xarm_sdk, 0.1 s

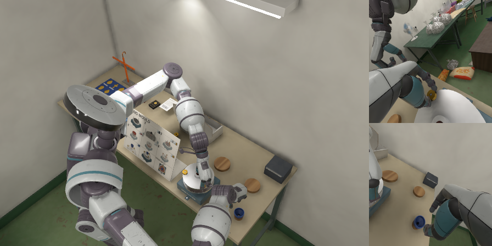R 638 -116 983, 0 0 -100, 82 57 0, 22, tips 21 29 153, 22 88 155, 9 54 93. L 495 32 937, 0 0 -100, -26 96 0, 0, tips 6 -44 153, 39 -73 156, 9 -56 87. Base. Camera 388 -939 2440, 2 69 -72, 100 -7 -4
right.set_servo_cartesian([637.9, -115.8, 982.9, 179.9, 0.1, 125.0])
right.set_gripper_position(158)
right.move_thumb(21.0, 28.5, 153.0)
right.move_index(22.1, 88.1, 154.8)
right.move_middle(8.7, 54.2, 92.9)
left.set_servo_cartesian([495.4, 32.0, 937.4, 179.7, 0.0, -164.7])
left.set_gripper_position(1)
left.move_thumb(5.8, -43.8, 153.4)
left.move_index(38.6, -73.1, 155.6)
left.move_middle(9.0, -55.5, 86.7)
base.move(0.0, 0.0, 0.0)

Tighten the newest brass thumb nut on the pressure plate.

right.set_servo_cartesian([638.2, -115.9, 982.7, 179.9, 0.1, 125.0])
right.move_thumb(21.2, 28.4, 153.0)
right.move_index(22.1, 87.4, 154.8)
right.move_middle(8.6, 54.1, 92.9)
left.set_servo_cartesian([495.5, 32.0, 936.9, 179.7, 0.0, -164.7])
left.set_gripper_position(17)
left.move_thumb(2.3, -42.1, 153.4)
left.move_index(42.5, -75.4, 155.7)
left.move_middle(9.0, -55.5, 86.4)
